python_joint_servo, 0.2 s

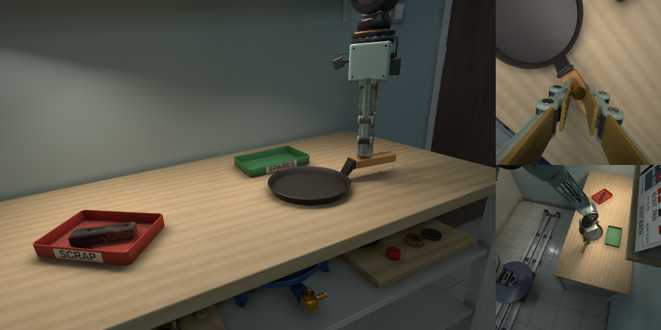R joints -28 54 94 0 32 168, 774 389 886, 0 0 -100, 64 -77 0, 22. Torso joints 222. Camera 241 927 1115, 87 -35 -34, -40 -91 -8
arm.servo_j([-0.481, 0.938, 1.642, 0.003, 0.560, 2.925])
arm.gripper.move(0.022)
torso.move(0.222)

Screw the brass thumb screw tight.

arm.servo_j([-0.481, 0.936, 1.642, 0.003, 0.563, 2.924])
arm.gripper.move(0.033)
